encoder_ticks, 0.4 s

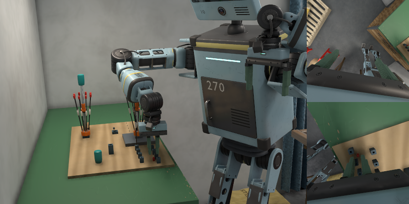R joints 104 35 -117 117 -99 67 -152, 367 -146 56, 0 0 -100, 82 -57 0, 19. L joints 130 69 -86 120 116 -111 56, 322 333 377, 0 0 -100, 0 -100 0, 110. Torso joints 505. Base. Camera 1262 924 625, -62 -74 -25, -76 65 -4
3230,2444,718,3374,920,2805,318,19,3526,2833,1071,3410,3368,782,2686,110,505,0,0,2048

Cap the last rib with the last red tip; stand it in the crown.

3200,2434,707,3352,892,2787,320,19,3526,2833,1071,3411,3368,782,2686,110,505,0,0,2048
